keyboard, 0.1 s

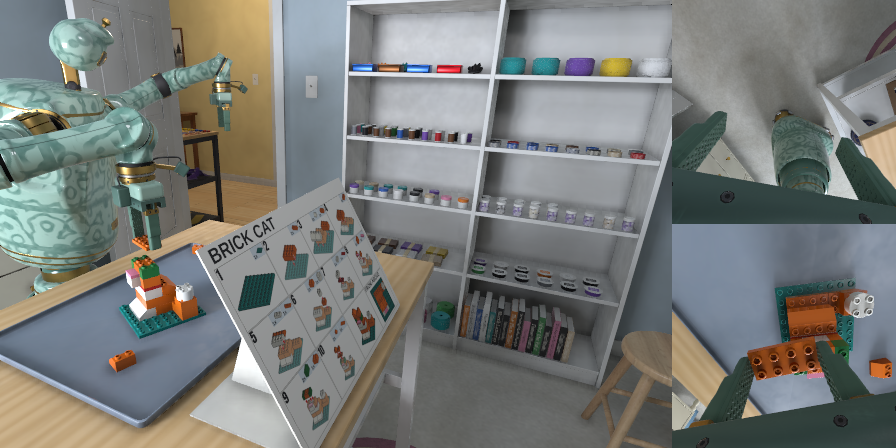R -372 316 769, 1 100 0, 74 0 -68, 63. L -416 187 1585, -1 100 0, 42 1 -91, 110. Base. Camera 462, 1 34 94, 100 -2 0

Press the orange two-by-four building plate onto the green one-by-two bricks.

R> d2 f5 s8 e1 x10
